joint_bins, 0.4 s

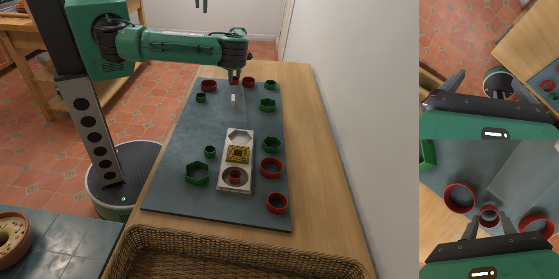R joints 89 34 -100 96 -93 80 -50, 606 -147 852, 0 -1 -100, -92 -38 0, 49. L joints 110 50 -96 95 104 -98 46, 602 294 1080, 0 0 -100, 0 -100 0, 110. Torso joints 583. Base. Camera 42 -1161 1448, 29 69 -66, 92 -39 0

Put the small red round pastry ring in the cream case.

142 136 131 137 139 137 127 100 127 128 129 128 127 128 128 255 128 128 128 128
